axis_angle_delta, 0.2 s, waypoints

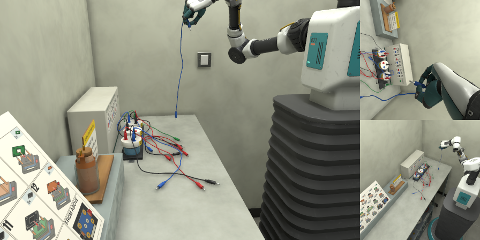R 423 -404 533, 37 -46 -81, 84 53 8, 0, tips 17 38 109, 18 58 110, 7 46 62, -10 43 56, -22 42 51. Base. Camera 600 789 512, -11 -94 -33, -99 12 0

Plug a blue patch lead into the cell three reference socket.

position: 0.0 0.0 0.0; thumb: 0.3 2.6 -1.7; index: 0.7 -2.8 -2.6; middle: 0.0 0.0 0.0; ring: 0.0 0.0 0.0; little: 0.0 0.0 0.0
base: 0.0 0.0 0.0
